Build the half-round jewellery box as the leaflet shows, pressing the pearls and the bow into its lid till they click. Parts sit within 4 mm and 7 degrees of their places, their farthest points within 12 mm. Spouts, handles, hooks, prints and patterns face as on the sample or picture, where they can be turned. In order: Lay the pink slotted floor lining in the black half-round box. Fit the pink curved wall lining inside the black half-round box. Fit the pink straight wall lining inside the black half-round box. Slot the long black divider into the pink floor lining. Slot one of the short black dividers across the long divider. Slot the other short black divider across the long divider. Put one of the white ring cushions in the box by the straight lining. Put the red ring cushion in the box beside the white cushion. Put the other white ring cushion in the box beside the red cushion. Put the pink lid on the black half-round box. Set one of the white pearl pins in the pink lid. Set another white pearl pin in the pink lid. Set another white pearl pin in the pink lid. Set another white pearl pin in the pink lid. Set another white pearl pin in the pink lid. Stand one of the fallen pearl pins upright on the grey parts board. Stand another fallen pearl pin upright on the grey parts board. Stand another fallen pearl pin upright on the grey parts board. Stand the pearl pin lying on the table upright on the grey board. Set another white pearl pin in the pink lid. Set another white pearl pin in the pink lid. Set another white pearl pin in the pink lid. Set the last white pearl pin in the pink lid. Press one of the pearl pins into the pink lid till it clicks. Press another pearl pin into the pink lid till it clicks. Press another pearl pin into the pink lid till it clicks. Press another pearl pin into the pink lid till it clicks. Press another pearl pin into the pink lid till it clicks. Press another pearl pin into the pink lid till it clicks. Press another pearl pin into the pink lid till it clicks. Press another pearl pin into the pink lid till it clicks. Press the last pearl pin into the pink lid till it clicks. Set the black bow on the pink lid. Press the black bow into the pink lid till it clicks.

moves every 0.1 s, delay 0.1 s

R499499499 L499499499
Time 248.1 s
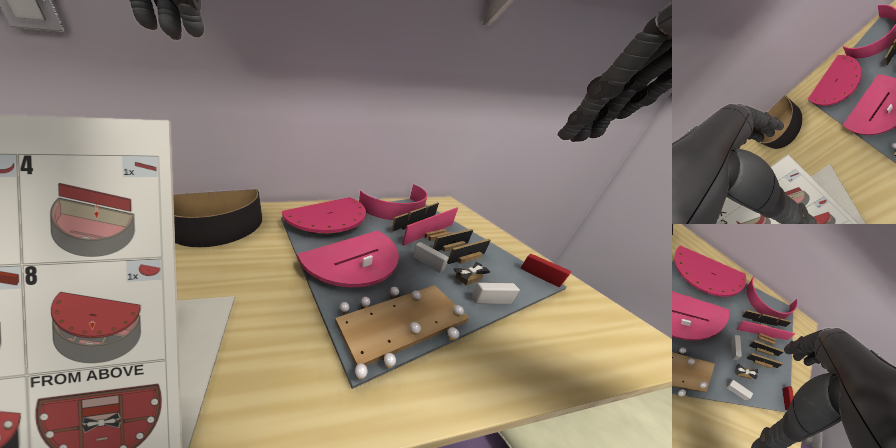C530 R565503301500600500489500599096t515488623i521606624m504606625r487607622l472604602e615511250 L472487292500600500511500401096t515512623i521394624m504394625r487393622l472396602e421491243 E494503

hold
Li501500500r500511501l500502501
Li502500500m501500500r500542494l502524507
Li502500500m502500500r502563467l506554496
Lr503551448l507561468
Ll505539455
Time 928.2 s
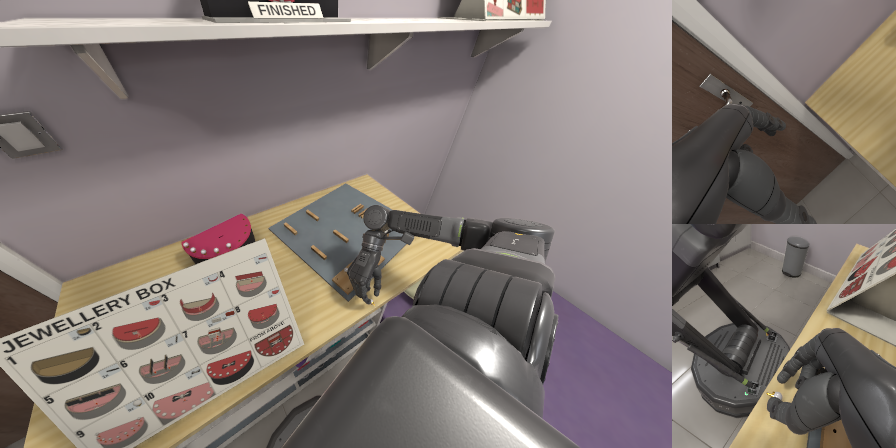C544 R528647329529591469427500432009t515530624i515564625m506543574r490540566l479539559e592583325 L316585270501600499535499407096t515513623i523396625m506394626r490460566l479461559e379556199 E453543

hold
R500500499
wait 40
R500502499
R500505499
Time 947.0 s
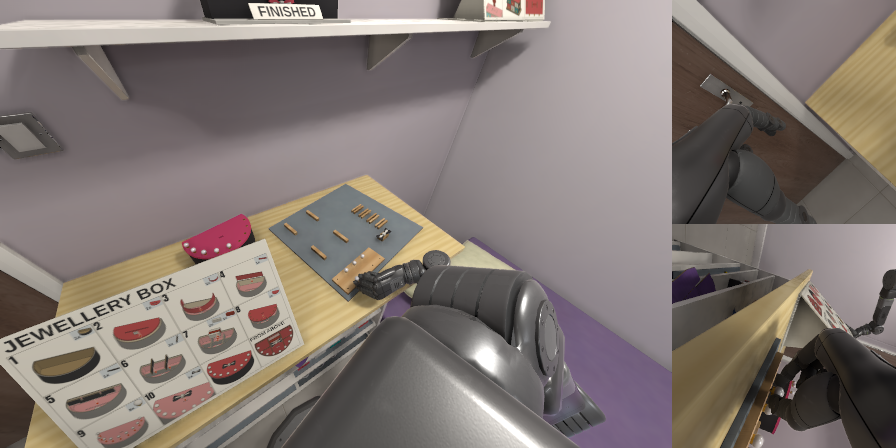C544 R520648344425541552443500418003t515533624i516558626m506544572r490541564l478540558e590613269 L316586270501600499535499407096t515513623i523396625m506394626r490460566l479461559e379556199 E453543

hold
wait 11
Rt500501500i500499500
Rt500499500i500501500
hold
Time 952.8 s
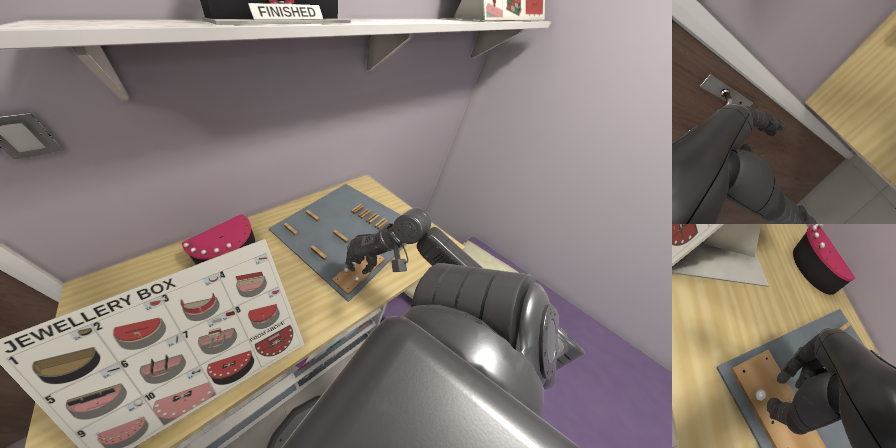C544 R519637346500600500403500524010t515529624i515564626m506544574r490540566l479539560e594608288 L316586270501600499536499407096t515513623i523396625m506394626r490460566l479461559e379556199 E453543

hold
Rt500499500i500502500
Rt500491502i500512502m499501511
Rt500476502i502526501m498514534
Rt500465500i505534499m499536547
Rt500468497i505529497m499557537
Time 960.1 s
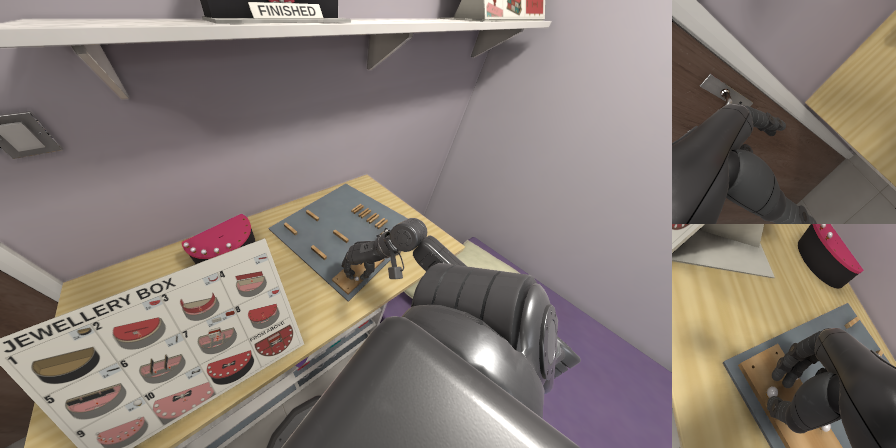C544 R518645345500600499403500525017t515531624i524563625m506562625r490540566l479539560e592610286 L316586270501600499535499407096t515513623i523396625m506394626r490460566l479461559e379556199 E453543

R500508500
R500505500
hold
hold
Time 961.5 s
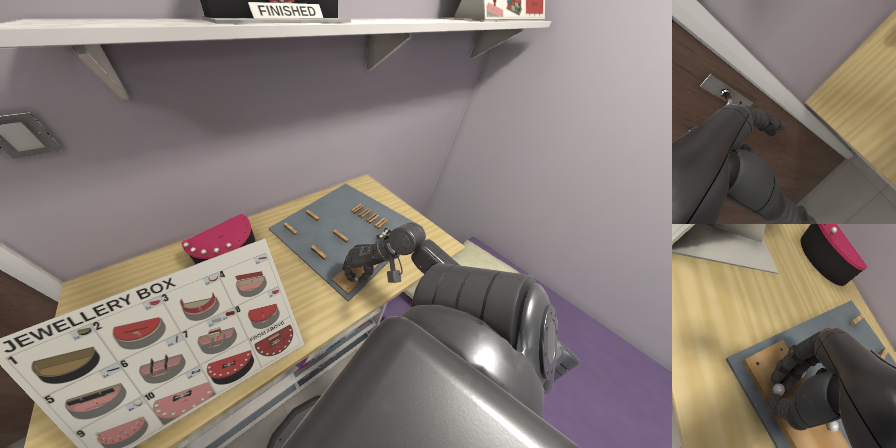C544 R518648345500600500403500525009t515534624i524559625m506558625r490540566l479539560e592611285 L316586270501600499535499407096t515513623i523396625m506394626r490460566l479461559e379556199 E453543

Rt500499500m500499500
Rm500501500
Rt500506498i500499499m500497498r500500499l500500499
Rt500508498m500497499r500500497l501500498
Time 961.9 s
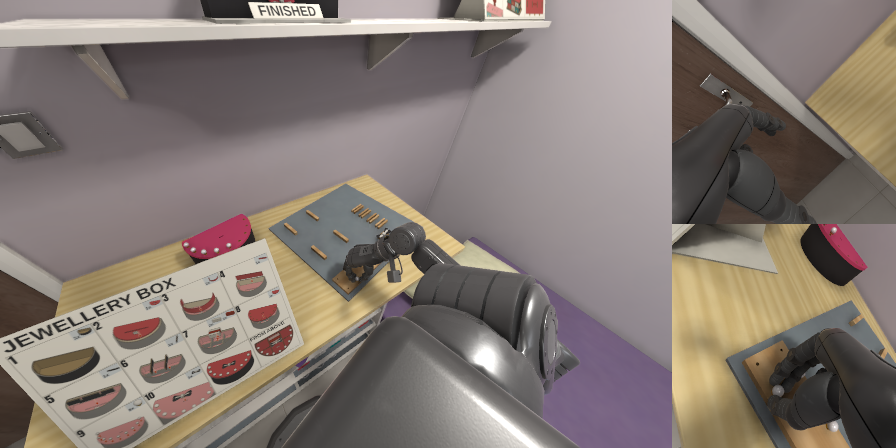C544 R518648345500600500403500525008t515533624i524556625m506557625r490540566l479539560e592611285 L316586270501600499535499407096t515513623i523396625m506394626r490460566l479461559e379556199 E453543

Rl501500497
Rt501505499r500500497
Rr500500498l500501498
Rr500501498
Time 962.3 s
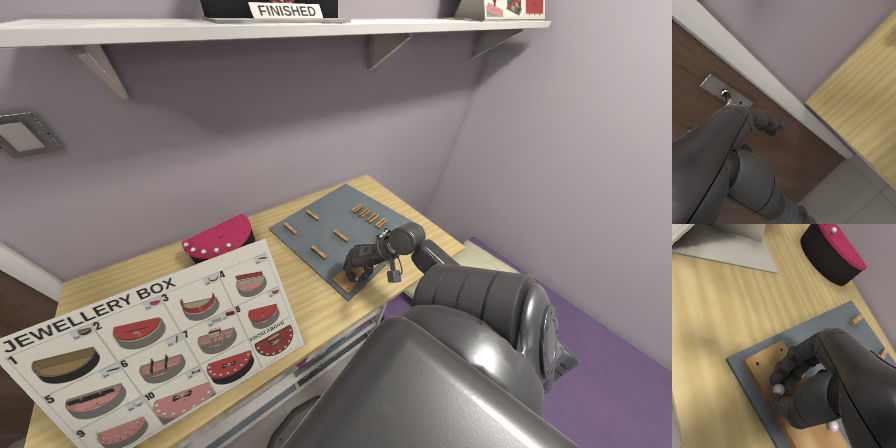C544 R518648345500600500403500525007t515535624i524557625m507556626r490540563l479539557e592611285 L316586270501600499535499407096t515513623i523396625m506394626r490460566l479461559e379556199 E453543

hold
hold
hold
hold
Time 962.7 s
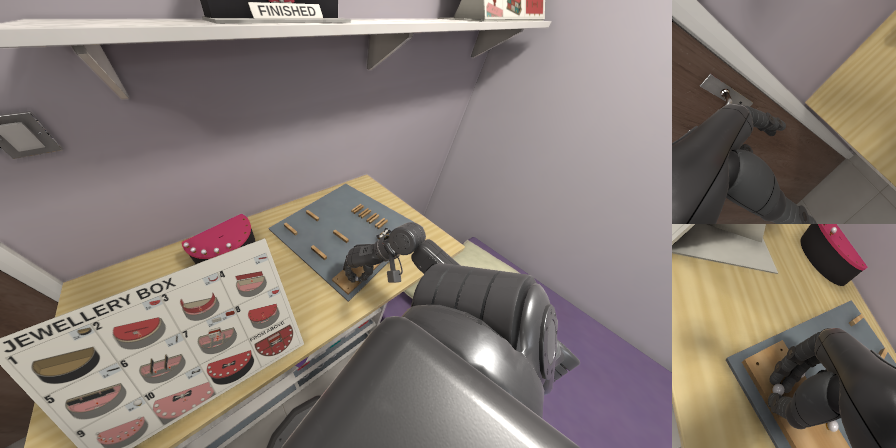C544 R518648345500600500403500525007t516535624i524557625m507556625r490541562l479540556e592611285 L316586270501600499535499407096t515513623i523396625m506394626r490460566l479461559e379556199 E453543

R500495500t500505499r499501499l500500499
R499489500
R494482501i499498500
R487478504501499500500m500496498r500500499
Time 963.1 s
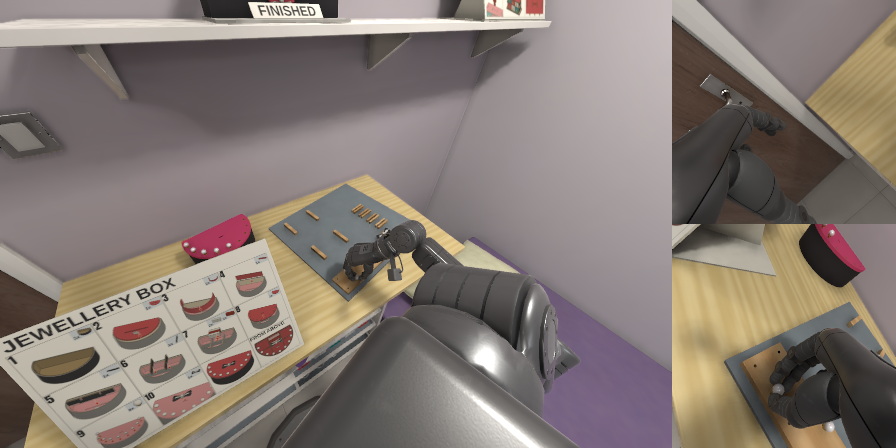C544 R518645345500600499403500525007t516535625i524557625m507556626r490541561l478540555e592610285 L316586270501600499535499407096t515513623i523396625m506394626r490460566l479461559e379556199 E453543

R473476508501498500500l500501499
R460477511500497500500t500506498i499497499
R451477513500496501500
R450477514500496501500r500500499e468501550
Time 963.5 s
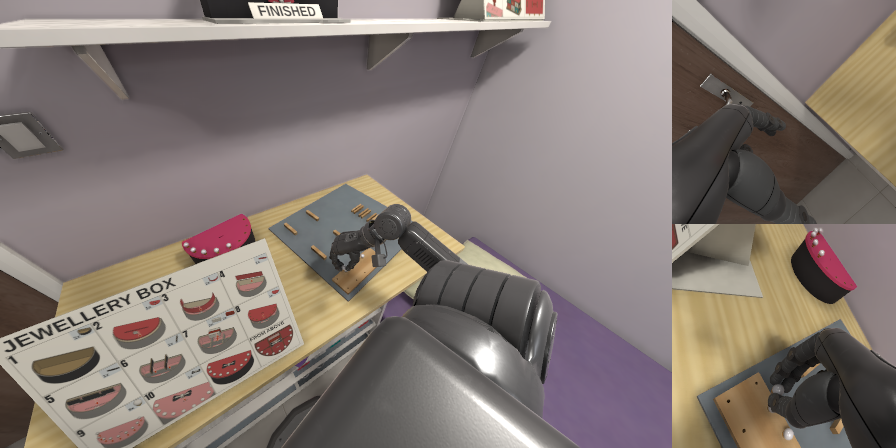C544 R506636349500600500402500522007t516535624i524557626m507556625r490541560l478541554e589610298 L316585270501600499536499407096t515513623i523396625m506394626r490460566l479461559e379556199 E453543

R448477514500496501500e463501549
R449479514500496501500e460499545
R449481514500496502500e457499540
R448482514501497502500e452499534
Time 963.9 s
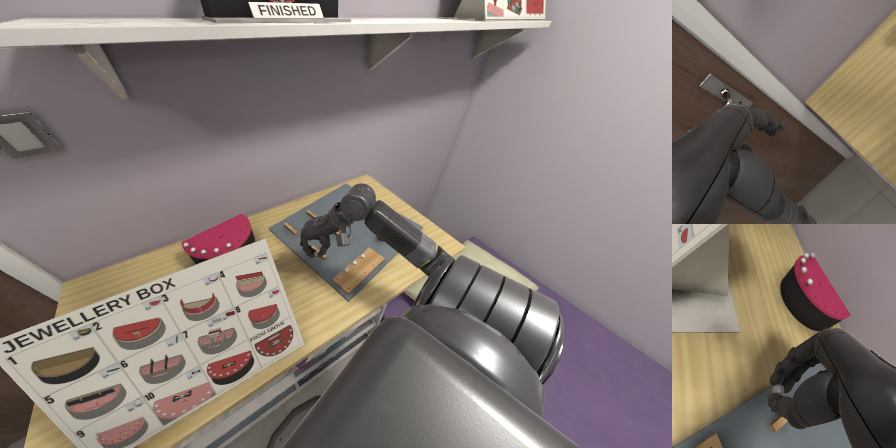C544 R485628354499600500401499516007t516535624i523556626m507556625r490541559l478541554e574610318 L316586270501600499536499407096t515513623i523396625m506394626r490460566l479461559e379556199 E453543

R447486513501497502500e448500528
R445488514501496502500e446499523
R445492514500496502500e445498519
R445495515501496502500e446496515
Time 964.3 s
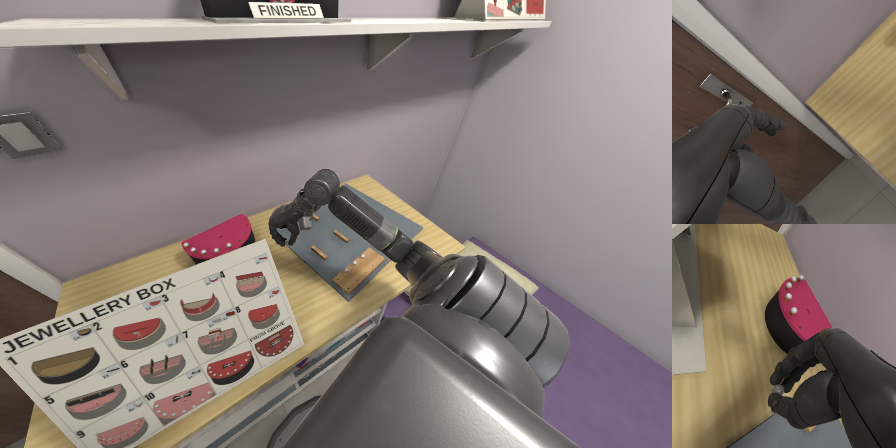C544 R463623360498600500401498511006t516535624i523556626m507556625r490541559l478541554e554610330 L316586270501600499536499407096t515513623i523396625m506394626r490460566l479461559e379556199 E453543

R445498514501496502500e446495511
R446500514501496502500
R446501514500496502500
R449503514501496502500
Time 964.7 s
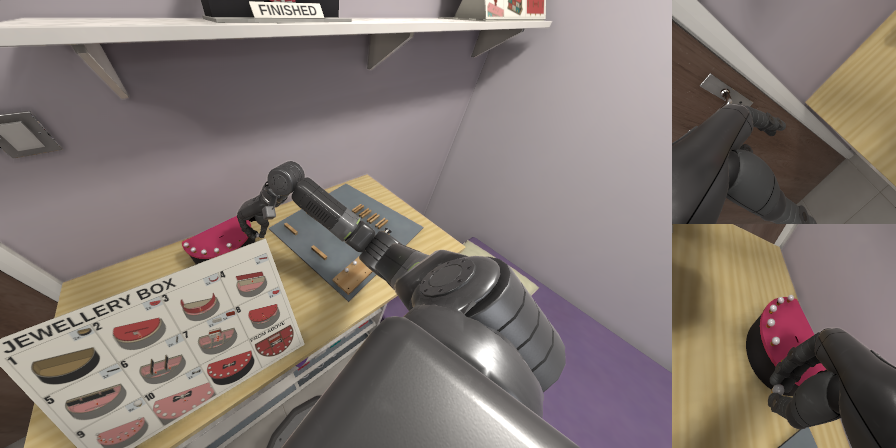C544 R440622366496600500400496505006t516535624i523556626m507556625r490541559l478541554e532607335 L316586270501600499536499407096t515513623i523396625m506394626r490460566l479461559e379556199 E453543

R460508511501497502500
R472515507501498502500
R487516503
R496512501
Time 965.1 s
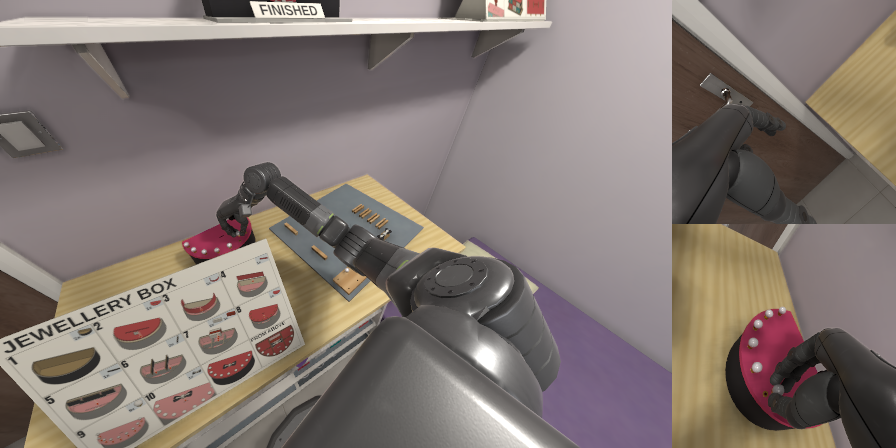C544 R425627370495600500400495501006t516535624i523556626m507556625r490541559l478541554e516603335 L317586270501600499536499407096t515513623i523396625m506394626r490460566l479461559e380556198 E453543

R502507501
R502503500
hold
hold
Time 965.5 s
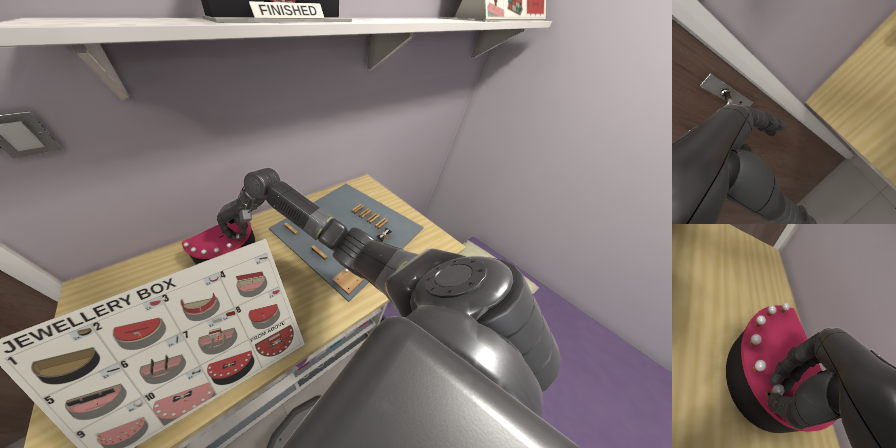C544 R425629370494600501400494501006t516535624i523556626m507556625r490541559l478541554e515604334 L316586270501600499536499407096t515513623i523396625m506394626r490460566l479461559e379556198 E453543

R501500499
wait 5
R502498500
Rt499506499i500498499
hold
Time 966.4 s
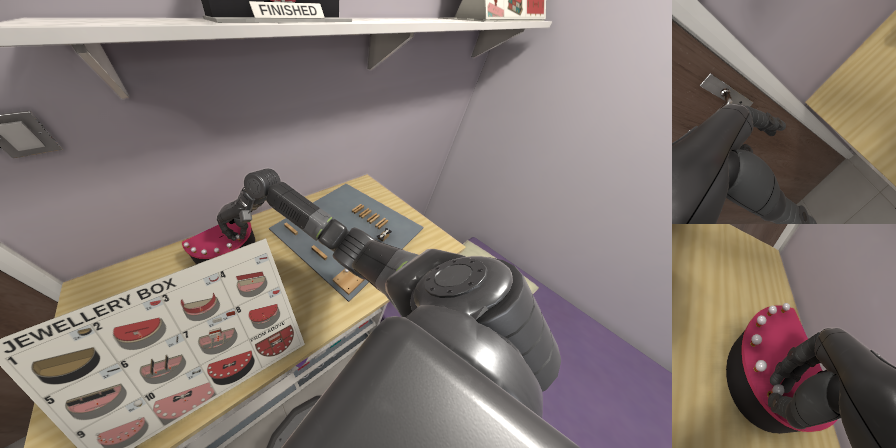C544 R425630370494600501400494501006t516535624i523556626m507556625r490541559l478541554e516604334 L317586270501600499535499407096t515513623i523396625m506394626r490460566l479461559e379556198 E453543

hold
hold
hold
hold
